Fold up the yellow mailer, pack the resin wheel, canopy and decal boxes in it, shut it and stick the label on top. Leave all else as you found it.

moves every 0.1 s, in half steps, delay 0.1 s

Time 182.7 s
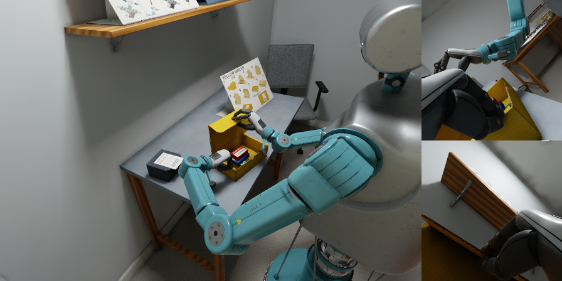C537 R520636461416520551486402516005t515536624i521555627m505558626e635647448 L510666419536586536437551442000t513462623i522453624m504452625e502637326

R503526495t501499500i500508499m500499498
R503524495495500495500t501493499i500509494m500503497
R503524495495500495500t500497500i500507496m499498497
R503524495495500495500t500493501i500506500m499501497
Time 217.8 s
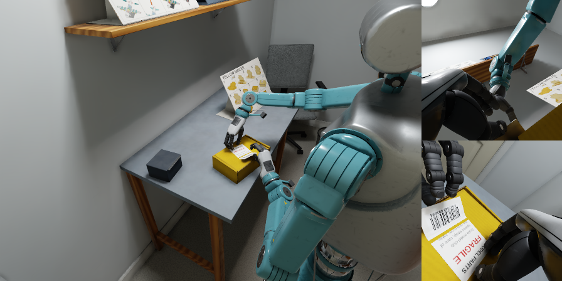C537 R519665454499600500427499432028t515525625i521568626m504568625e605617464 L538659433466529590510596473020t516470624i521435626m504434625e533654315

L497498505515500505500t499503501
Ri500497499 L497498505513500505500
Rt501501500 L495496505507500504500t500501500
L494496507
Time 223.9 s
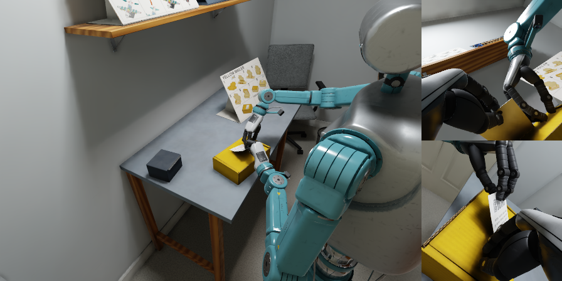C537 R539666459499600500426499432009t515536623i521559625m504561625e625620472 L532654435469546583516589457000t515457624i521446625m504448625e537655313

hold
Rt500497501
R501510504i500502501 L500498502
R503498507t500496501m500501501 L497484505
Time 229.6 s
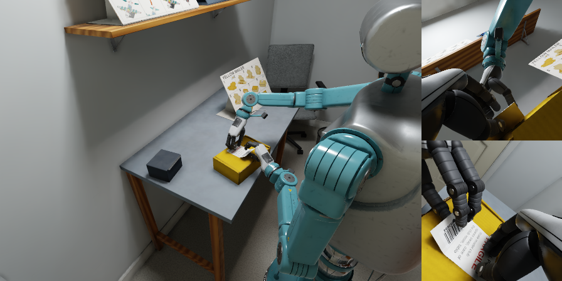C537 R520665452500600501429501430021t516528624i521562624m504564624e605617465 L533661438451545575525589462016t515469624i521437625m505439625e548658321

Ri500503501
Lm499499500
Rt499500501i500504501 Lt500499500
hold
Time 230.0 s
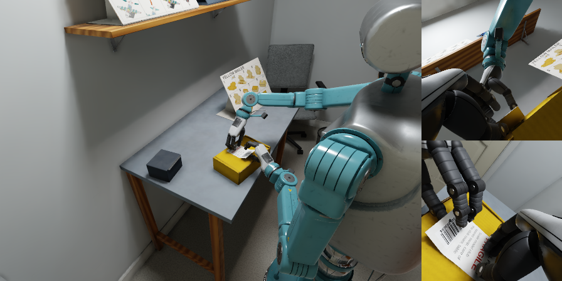C537 R520665452500600501429500430021t516527624i521562625m504565624e605617465 L533661438451545575525589462022t516474624i521437625m504437625e548658321

Rm500502501 Lt500497500
hold
L498502502t499497500
hold
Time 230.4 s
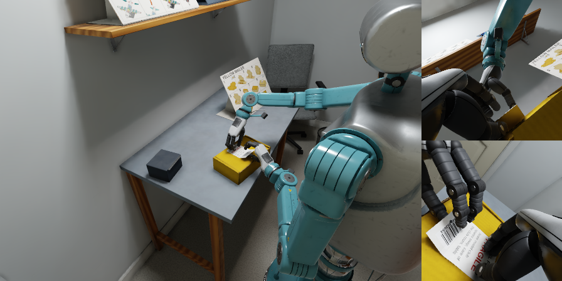C537 R520665452500600501429501430023t516527624i521564625m504566625e605617465 L533661438451545575525589462019t516471624i521437625m504437625e547658321

Lt499498500
hold
L498500500t499499500
L500500498
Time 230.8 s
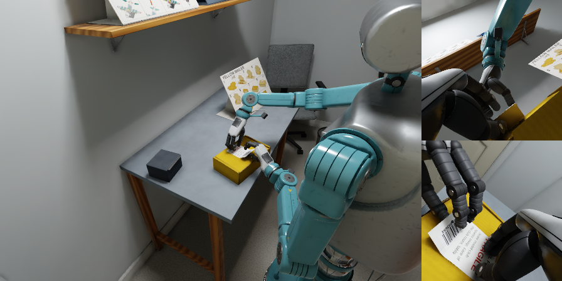C537 R520665452500600501429501430023t516527625i521565625m504566625e605617465 L533661438451545575525589462017t515469624i521437625m504437625e547658321

L501500496
L503500495t500498500
L504498493
L506498493
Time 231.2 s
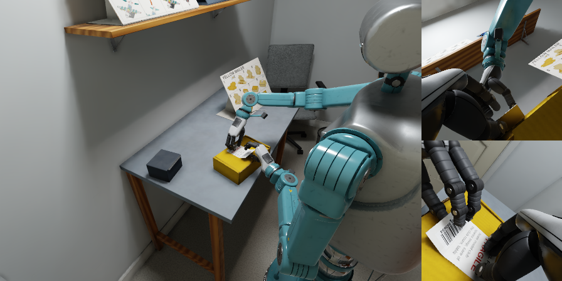C537 R520665452500600501429500430024t516527625i521565625m504566625e605617465 L534661437451545575525589462019t516471625i521437625m504437625e548658320

L506498493
L508498491t499496499
L508498491
L508498491
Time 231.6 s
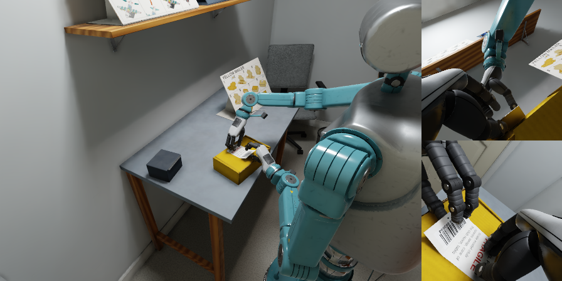C537 R520665452500600501429500430024t516527625i521565625m504566625e605617465 L534661436451545575525589462019t515471625i521437625m504437625e548658320

L508498491t499495498
hold
hold
hold
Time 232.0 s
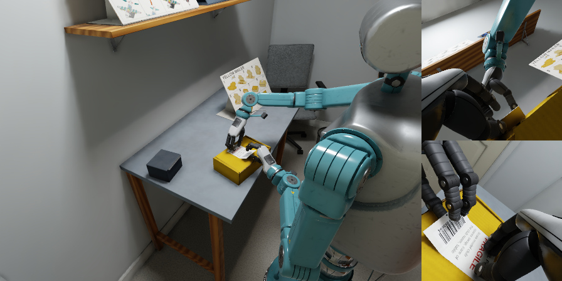C537 R520665452500600501429500430023t517527625i521565625m504566625e605617465 L535661435451545575525589462017t514469625i521437625m504437625e548658319

hold
L505498497
L505498495t501497499
L507498493
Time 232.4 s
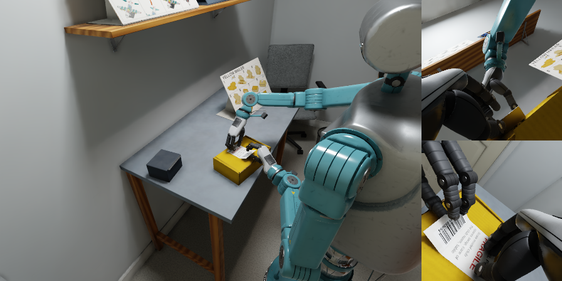C537 R520665452500600501429500430023t517527625i521565625m504566625e605617465 L535661435451545575525589462017t514469624i521437625m504437625e548658318

L508498491t501498499
L510498490t501498500
L513496486i500501500m500501500
L511498484t500498500i500502500
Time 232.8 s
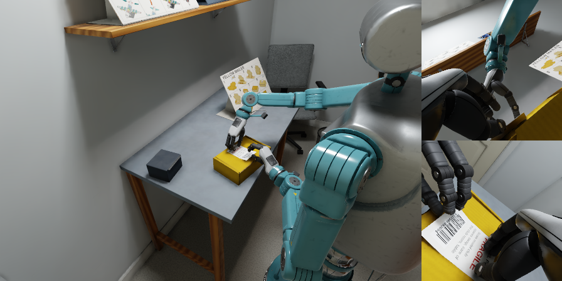C537 R520665452500600501429500430023t516527625i521565625m504566625e605617465 L537661433451545575525589462015t515467624i521437625m504437625e549658316

L511498484t500501500i500501500
L506498489
hold
hold
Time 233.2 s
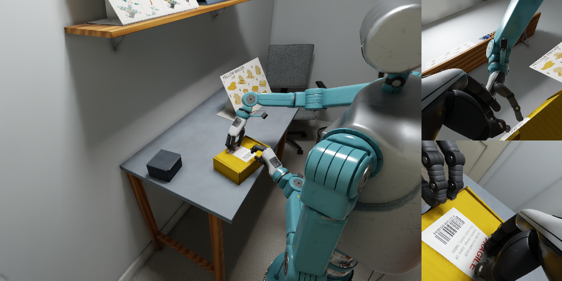C537 R520665452500600501429500430023t516527625i521565625m504566625e605617465 L539660430451545575525589462015t515468624i521438625m504438625e550657314

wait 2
L506506483500506500500
L509510463500512500500t500497499i500502499m500501499
L511514455500516500500t500499500i500501500m500501500
L506518458500518498500t500498500i500501500
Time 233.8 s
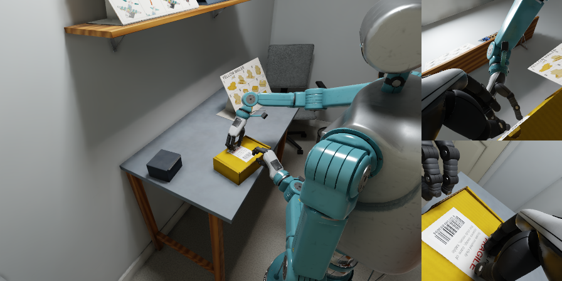C537 R520665452500600501429500430023t516527625i521565625m504566625e605617465 L541661425456545577522589461013t515467624i521439625m504439625e546655307

L497534467500522500500t500500501m500501501
L486548477500524500500t500499500m500501500
R502520500 L480550488500520500500t501493498i500504499m500503499
R502518500 L478542498500516500500t500499500i500501500m500501500
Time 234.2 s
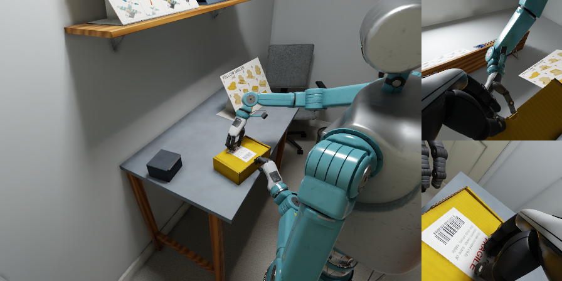C537 R520665452500600501429500430023t516527625i521565625m504566625e605617465 L540669418469545584516589458011t515466624i521440625m504440625e534651302

R502516500 L480530508t500502501
R502516498 L485518511498504500500
R507514493 L492506509
R511516486 L495502503
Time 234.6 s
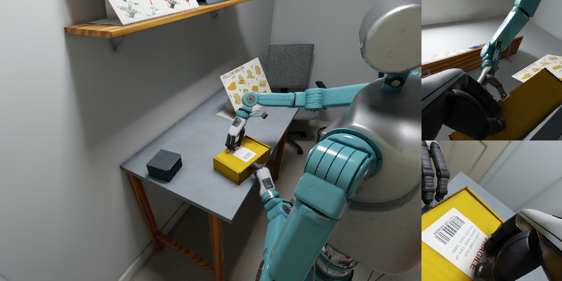C537 R520665452500600501429500430024t516527625i521565625m504566625e605617465 L537674420474545585513589457010t515466624i521441625m504440625e530650304

R514516480
R517516477498502500500
R521516476
R526516475
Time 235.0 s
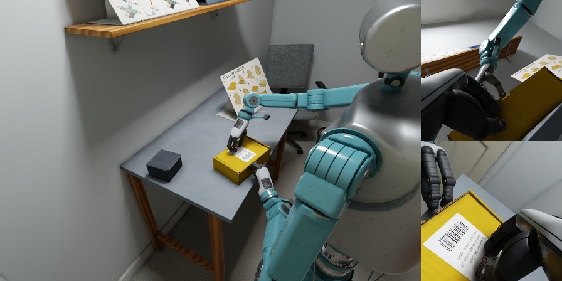C537 R522665448499600501428500430025t510527624i521566625m504566625e608618466 L537675420474545585513589457010t515466625i521441625m504441625e530650304

R528516475t504500500
R528516473 Lm501499500
R528516473
R528516473
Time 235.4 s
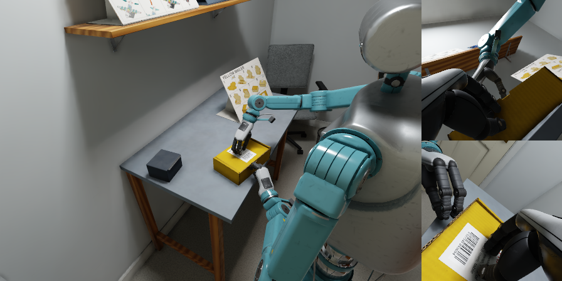C537 R527665443499600501428500431023t511528624i521566625m504566625e614621467 L537675420474545585513589457010t515466625i521441625m504441625e530650304

R528516475
R527516477
R520516484i501502500
Lm499499501
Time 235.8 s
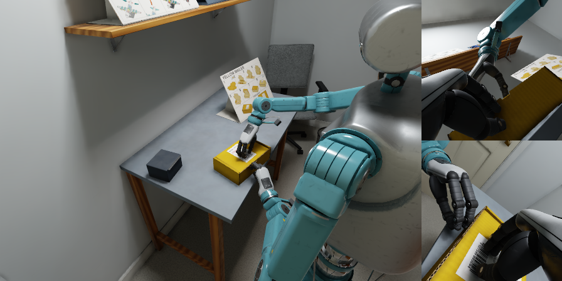C537 R531666438498600500428499431023t514527624i520565625m504566625e617623468 L537675420474545585513589457011t515466625i521441625m505440625e530650304

hold
Lm499500500
hold
hold
R497514505 L492500509
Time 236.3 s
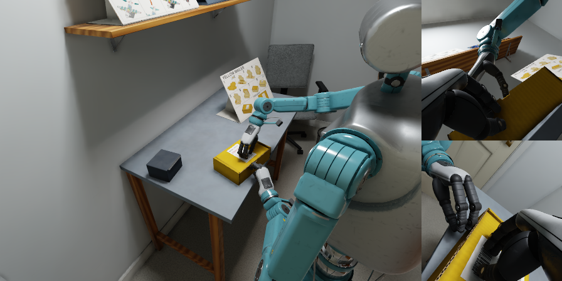C537 R532666438499600500428499431024t513528624i521566625m504566625e618623468 L537675420474545585513589457010t515466625i521441625m504441625e530650304

R489512514 L485500515
R483512521 L480502518m500498501
R481512523 L480504520
R483512521 L482502521m500497502
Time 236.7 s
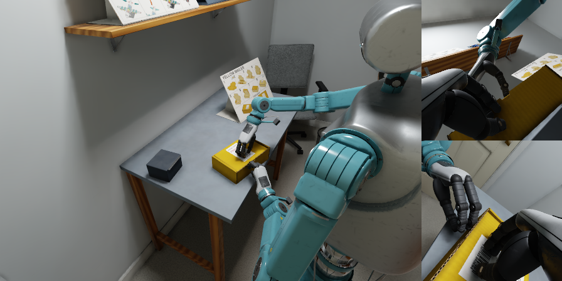C537 R529666440499600500428500430023t516528624i521566625m504565625e616622467 L534674422473545585513589457010t515466625i521441625m504442624e529650306

R484510519 L484500517m500496502
R489510514 L489500512
hold
hold
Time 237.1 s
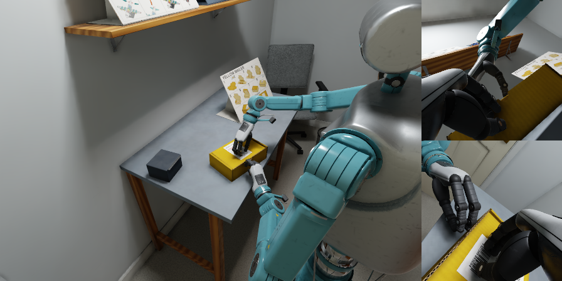C537 R527666443500600500428500431023t517528624i521567625m504565625e613621467 L532675425473545585513589457010t515466625i521441625m504441625e528651308

Lm500497502
R502508502 L500500500t500502500i500497501m500494502
R502488502t498498500i500501500m500502500 L501494484500504500500
R505466505t498496500i500502500m500503500 L500486469500506500500m500494501
R525448517t499494500i500505500m500506500e521474527 L489476463498506500500t500504500i500497500m500496499
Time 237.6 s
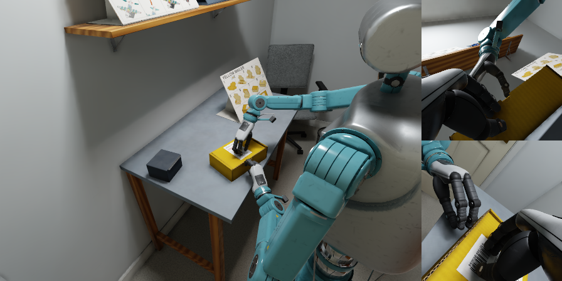C537 R527662444500600500428500431026t515527624i521568625m504567625e613620468 L532673422475545586512589456016t515468625i521438626m504435627e526649305

R548446534t500497500i500503500m500503500 L476468467498506500500t500502500i500499500m500501499
R563446550t500494500i500506500m500506500 L469466469498506500500t500505500i500495500m500498499
R571448555t500497500i500503500m500503500 L469466471498504500500t500502500i500498500m500500499
R574448556t500494500i500506500m500506500 L468466469496504499500t500506500i500494500m500495500
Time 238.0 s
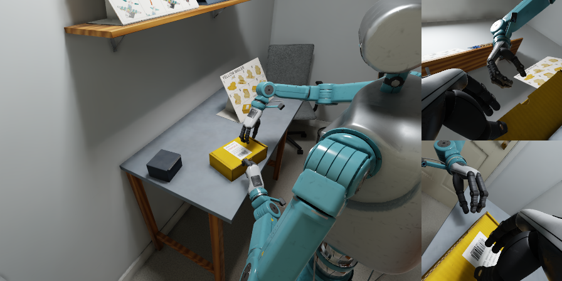C537 R538652451499600500428500431037t515521624i521573625m504573625e621616474 L527667416479547586511588454022t515472625i521435626m504434626e520644299

R574448556t500497500i500502500m500502500 L464464468496504499500t500501500i500499500m500499500
R572448555t500494500i500506500m500506500 L453464462496504499500t500506500i500494500m500494500
R567452552m500504500 L438462453495504497500t500501500i500499500m500499500
R542470533 L429462447494504499500t500506500i500494500m500494500
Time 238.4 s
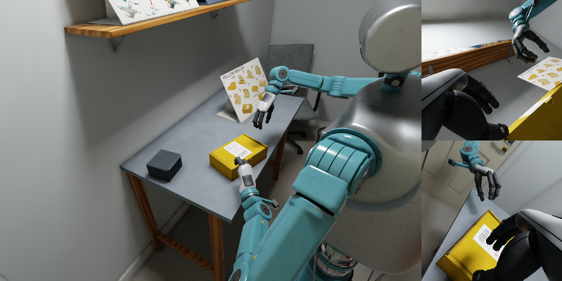C537 R555640465499600500428499431050t515515624i521579625m504579625e639609480 L516658406482551584510586450032t515477625i521430626m504429625e509629288

R514490511 L429462447494502499500t500501500i500499500m500499500
R500500500 L429462449492502498500t500506500i500494500m500494500
L434464452492502498500t500506500i500495500m500495500
L459476471
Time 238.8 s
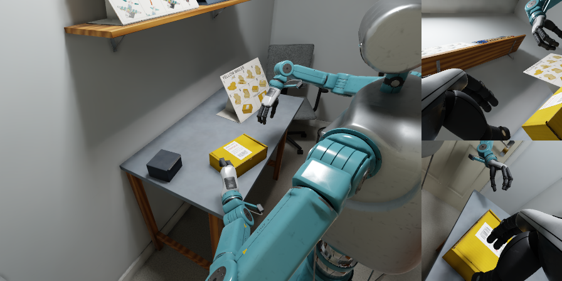C537 R557638466500600500428500430051t515514624i521580625m504580625e640608480 L503651396485555582510583446041t515481625i521425626m504425625e502613282

L486492491
hold
R500500500
hold
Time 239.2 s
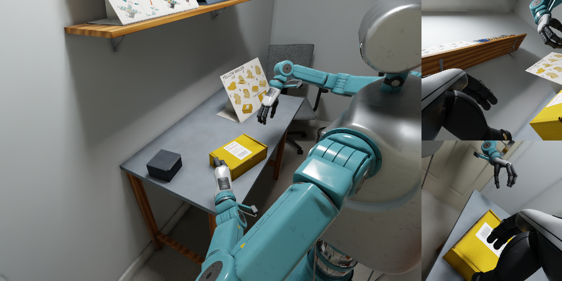C537 R557638466500600500428500430052t515514624i521580625m504580625e640608480 L499649394485556582510583445047t515484625i521423626m504422625e500605281

hold
hold
L502502498
hold
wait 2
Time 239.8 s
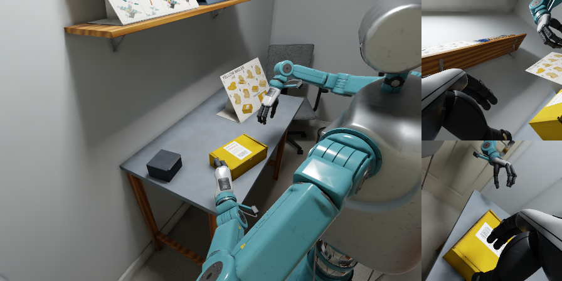C537 R557638466500600500428500430052t515514624i521580625m504580625e640608480 L500649393485556582510583445047t515484625i521423626m504422625e500605281

hold
hold
hold
hold
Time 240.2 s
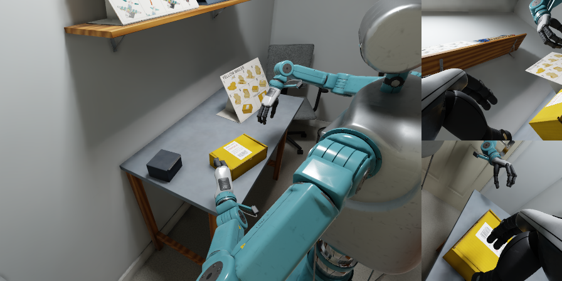C537 R557638466500600500428500431052t515514624i521580625m504580625e640608480 L500649393485556582510583445047t515484625i521423626m504422625e500605281

hold
hold
hold
hold
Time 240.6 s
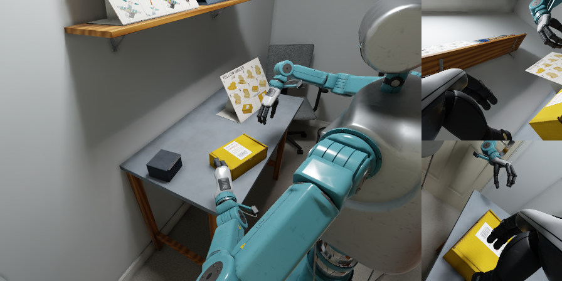C537 R557638466500600500428500431052t515514624i521580625m504580625e640608480 L500649393485556582510583445047t515484625i521423626m504422625e500605281

done
